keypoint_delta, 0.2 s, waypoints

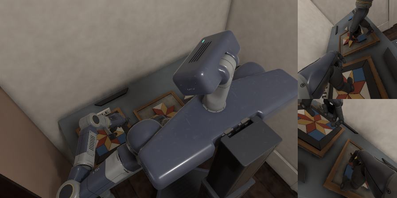R -37 1093 589, -5 100 -4, -50 0 86, 31, tips 16 16 108, 16 79 108, 6 44 69, -10 41 60, -22 40 54. L -221 1046 578, 1 100 0, -69 1 -72, 33, tips 16 -14 108, 16 -80 110, 6 -43 74, -10 -40 66, -22 -39 59. Base. Camera 1133, -6 81 59, 100 8 0

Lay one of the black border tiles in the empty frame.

R476495477498501505504501496t500503499i501495500m500499505r500500506l501499505 L500500500497500498503500504t500500500i500500500m500500499r500500500l500500500 B500500500
